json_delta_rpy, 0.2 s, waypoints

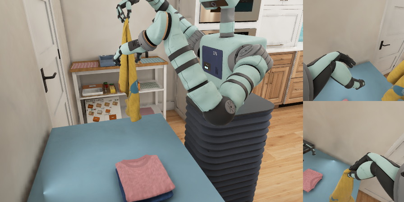R 477 -105 567, -4 47 -88, 100 0 -5, 0, tips 12 35 105, 18 42 105, 4 43 106. L 517 156 438, 0 -69 -72, -100 1 -1, 50, tips 13 -8 104, 18 -70 105, 3 -71 105. Base. Camera 616 885 588, -22 -90 -39, -97 25 -2

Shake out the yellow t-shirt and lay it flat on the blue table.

{"right": {"position": {"x": 3.4, "y": -11.5, "z": 12.1}, "rotation": {"roll": -5.3, "pitch": -1.9, "yaw": 0.6}, "thumb": {"thumb_x": 5.0, "thumb_y": 29.6, "thumb_z": -15.9}, "index": {"index_x": -2.9, "index_y": -18.6, "index_z": -10.6}, "middle": {"middle_x": 0.4, "middle_y": -11.4, "middle_z": -6.3}}, "left": {"position": {"x": 0.3, "y": 1.3, "z": -23.8}, "rotation": {"roll": -4.3, "pitch": 0.4, "yaw": 0.5}, "grip": 0.63, "thumb": {"thumb_x": 0.0, "thumb_y": 0.1, "thumb_z": 0.0}, "index": {"index_x": 0.4, "index_y": -0.7, "index_z": -0.6}, "middle": {"middle_x": 0.0, "middle_y": -0.1, "middle_z": 0.0}}, "base": {"forward": -0.1, "left": -0.1, "turn_left": 0.0}}
